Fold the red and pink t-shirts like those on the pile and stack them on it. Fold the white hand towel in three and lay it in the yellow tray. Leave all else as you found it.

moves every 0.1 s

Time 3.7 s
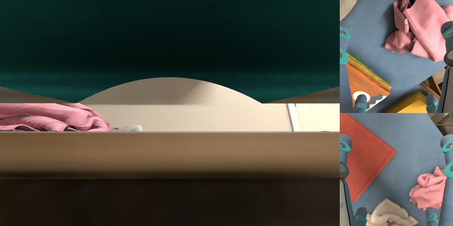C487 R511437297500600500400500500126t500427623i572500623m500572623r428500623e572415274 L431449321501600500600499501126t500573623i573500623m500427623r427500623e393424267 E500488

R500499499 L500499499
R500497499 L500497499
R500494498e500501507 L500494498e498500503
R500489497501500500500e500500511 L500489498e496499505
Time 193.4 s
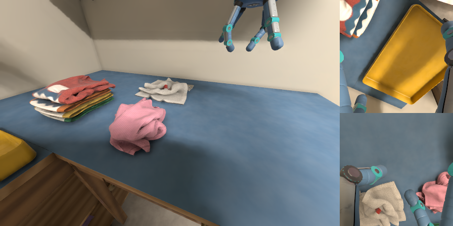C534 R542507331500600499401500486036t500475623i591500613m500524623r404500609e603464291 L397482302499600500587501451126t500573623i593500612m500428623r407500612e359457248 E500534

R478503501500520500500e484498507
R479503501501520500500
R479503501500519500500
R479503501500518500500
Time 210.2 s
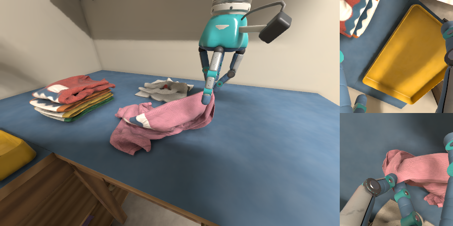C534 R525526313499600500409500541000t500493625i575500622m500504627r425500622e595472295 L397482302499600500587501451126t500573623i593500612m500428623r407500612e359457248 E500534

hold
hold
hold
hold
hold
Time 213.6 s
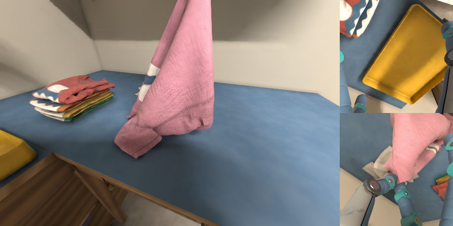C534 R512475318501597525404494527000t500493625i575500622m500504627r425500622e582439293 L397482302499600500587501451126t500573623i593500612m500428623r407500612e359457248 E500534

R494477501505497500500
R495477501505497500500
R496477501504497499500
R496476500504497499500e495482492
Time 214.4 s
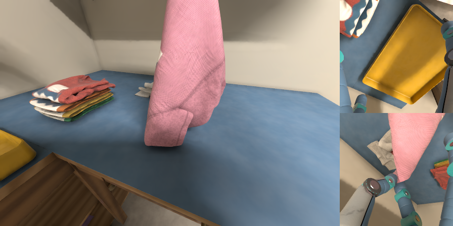C534 R508456320500592538402493517000t500493625i575500622m500505627r425500622e577426287 L397482302499600500587501451126t500573623i593500612m500428623r407500612e359457248 E500534

R498478499504498499500
R499478499505497499500
R500478499505497499500
R500478498504497499500
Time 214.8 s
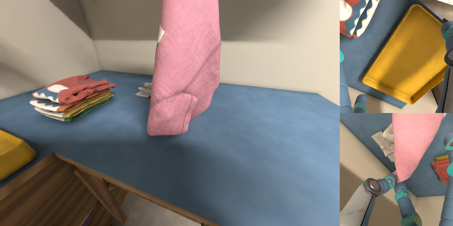C534 R508447320500590544401494513000t500493625i575500622m500505627r425500622e576422285 L397482302499600500587501451126t500573623i593500612m500428623r407500612e359457248 E500534

R500479498504497498500e499486490
R500479498504496498500e499482487
R501479498504496498500e499485488
R501479499504497498500e498490492
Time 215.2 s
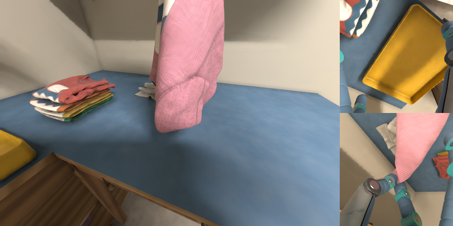C534 R508438320500587549400496507000t500493625i575500622m500505627r425500622e575416280 L397482302499600500587501451126t500573623i593500612m500428623r407500612e359457248 E500534

R501480499504497498500e498492494
R500480498504497498500
R501480498504497498500
R501480498504496498500
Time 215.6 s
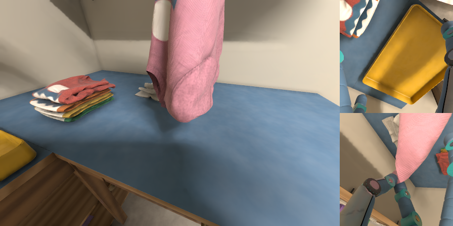C534 R508431320500585553400498503000t500493625i575500622m500505627r425500622e574413277 L397482302499600500587501451126t500573623i593500612m500428623r407500612e359457248 E500534

R502480498504496498500
R503482498504497498500
R502488498
hold
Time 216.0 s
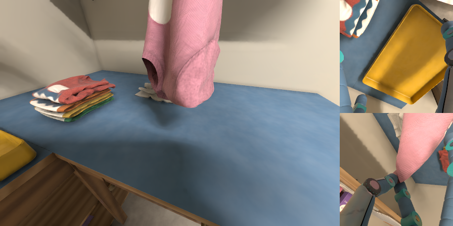C534 R509424320500582558400500499000t500493625i575500622m500505627r425500622e574410275 L397482302499600500587501451126t500573623i593500612m500428623r407500612e359457248 E500534

R500498499
hold
hold
hold
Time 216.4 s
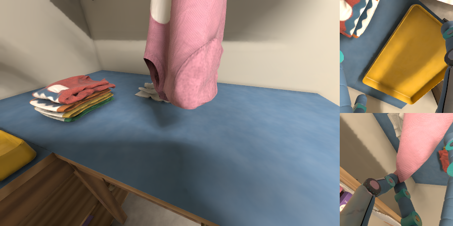C534 R509424320500582557400500499000t500493625i575500622m500505627r425500622e574410275 L397482302499600500587501451126t500573623i593500612m500428623r407500612e359457248 E500534

hold
hold
hold
hold
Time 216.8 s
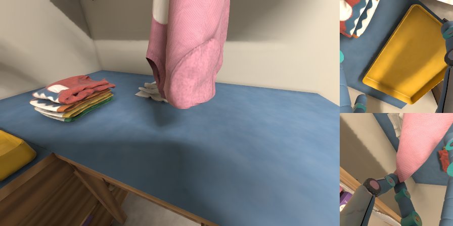C534 R509424319500582557400500499000t500493625i575500622m500505627r425500622e574410275 L397482302499600500587501451126t500573623i593500612m500428623r407500612e359457248 E500534

hold
hold
hold
hold
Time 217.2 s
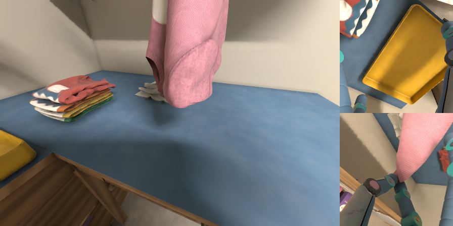C534 R509424319500582557400500499000t500493625i575500622m500505627r425500622e574410275 L397482302499600500587501451126t500573623i593500612m500428623r407500612e359457248 E500534

hold
hold
hold
hold
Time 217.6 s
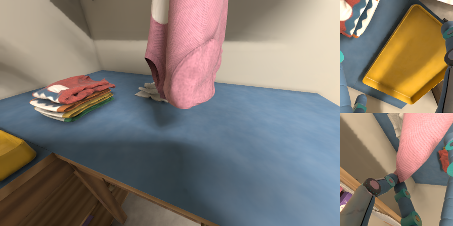C534 R509424319500582557400500499000t500493625i575500622m500505627r425500622e574410275 L397482302499600500587501451126t500573623i593500612m500428623r407500612e359457248 E500534

hold
hold
hold
hold
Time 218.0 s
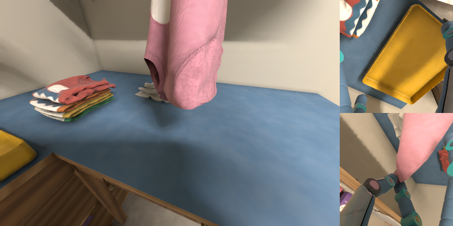C534 R509424319500582557400500499000t500493625i575500622m500505627r425500622e574410275 L397482302499600500587501451126t500573623i593500612m500428623r407500612e359457248 E500534

hold
hold
hold
hold
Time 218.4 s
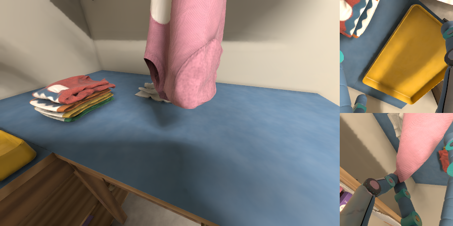C534 R509424319500582557400500499000t500493625i575500622m500505627r425500622e574410275 L397482302499600500587501451126t500573623i593500612m500428623r407500612e359457248 E500534

E500490
E500465
E500431
E500401
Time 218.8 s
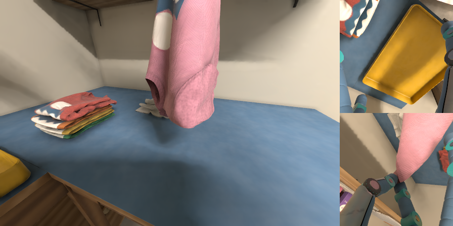C524 R509428319500582557400500499000t500493625i575500622m500505627r425500622e574414274 L397486301499600500587501451126t500573623i593500612m500428623r407500612e359461247 E500524

E500387
E500392
E500417
hold
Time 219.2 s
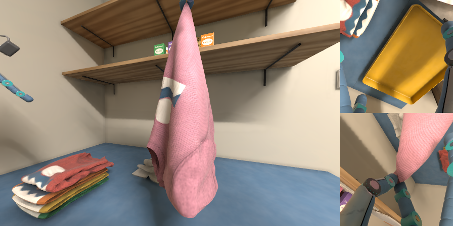C499 R510438319500582557400500500000t500493625i575500622m500505627r425500622e574424274 L397496302499600500587501450126t500573623i593500612m500428623r407500612e359471248 E500500

hold
hold
hold
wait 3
E496505
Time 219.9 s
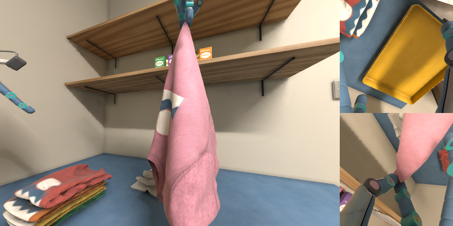C497 R510439320500582557400500500000t500493625i575500622m500505627r425500622e574425275 L397497303499600500587501450126t500573623i593500612m500428623r407500612e359472249 E500497

E479526
E455558
E430591
E415611
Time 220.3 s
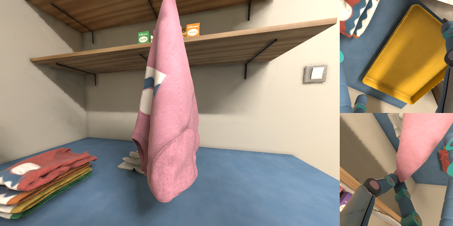C508 R496435319491582557401500485000t500493625i575500622m500505627r425500622e566421284 L387493285499600500593501464126t500573623i593500612m500428623r407500612e358468226 E491508

E414612
E429593
E455559
hold
